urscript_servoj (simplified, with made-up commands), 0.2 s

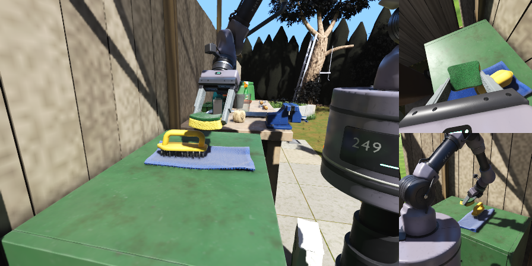R joints 57 43 105 40 53 -148, 407 -304 144, 49 31 -81, 54 -84 1, 75. Torso joints 278. Camera 727 156 251, -51 -82 -26, -85 53 -1
servoj([0.9966, 0.7480, 1.8403, 0.6992, 0.9295, -2.5839])
rq_move(80)
set_torso([0.278])

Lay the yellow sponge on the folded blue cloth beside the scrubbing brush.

servoj([1.0645, 0.8227, 1.8247, 0.5858, 0.9874, -2.7460])
rq_move(83)
